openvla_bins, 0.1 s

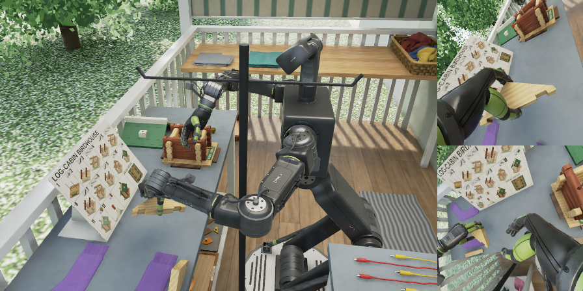R -105 -14 1341, -3 86 -51, -65 37 67, 37, tips 15 21 124, 23 72 125, 6 73 125, -10 40 66, -21 39 60. L -212 198 1224, -8 79 60, 36 59 -72, 63, tips 15 -6 124, 24 -85 126, 6 -85 125, -10 -43 56, -22 -42 51. Base. Camera 942, -3 -85 -53

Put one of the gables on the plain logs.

125 138 128 115 136 123 98 128 128 128 128 128 128 128 128 128 128 128 128 128 128 128 133 118 135 128 135 141 128 128 126 128 128 129 127 128 128 128 128 128 128 128 128 128 128 128 128
